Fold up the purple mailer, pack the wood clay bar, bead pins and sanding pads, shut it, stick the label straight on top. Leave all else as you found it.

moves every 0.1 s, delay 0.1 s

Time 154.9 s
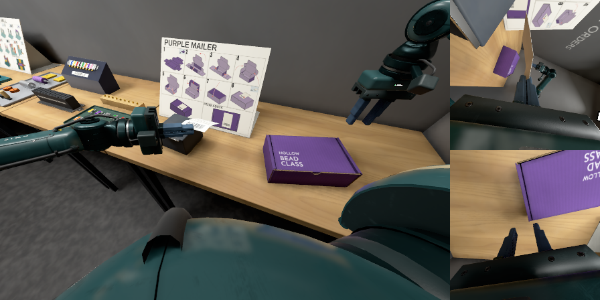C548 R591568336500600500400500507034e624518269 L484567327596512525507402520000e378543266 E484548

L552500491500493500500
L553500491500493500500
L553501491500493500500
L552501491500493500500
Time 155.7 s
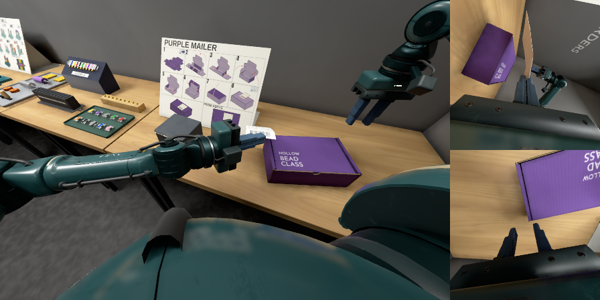C548 R591568336500600500400500507034e624518269 L528567319590512543503402521000e408566286 E484548

L552500491500493500500
L552502490500495500500
L552504490
L547513490
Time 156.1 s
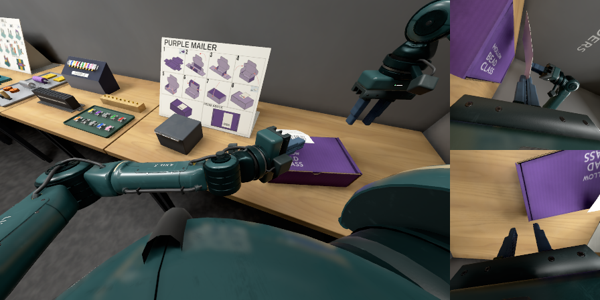C548 R591568336500600500400500507034e624518269 L550568315586512549502402521000e432573291 E484548

L539523490
L527527492
L515522495
L508517497
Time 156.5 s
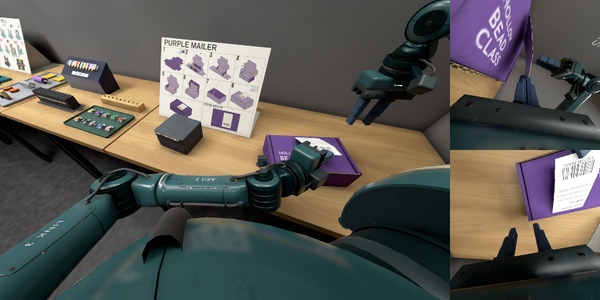C548 R591568336500600500400500507034e624518269 L565576311586512550502402521000e444581288 E484548

L505515498
L504510498
hold
hold
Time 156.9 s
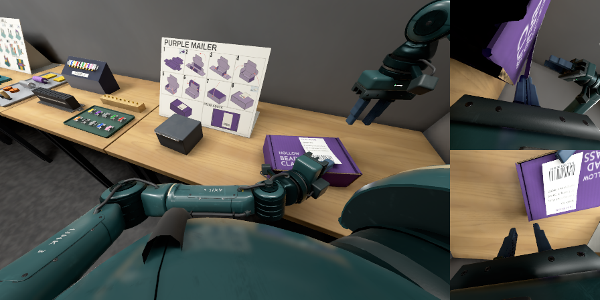C548 R591568336500600500400500507034e624518269 L567581310586512550501402521000e446584286 E484548

hold
hold
hold
L499500500
hold
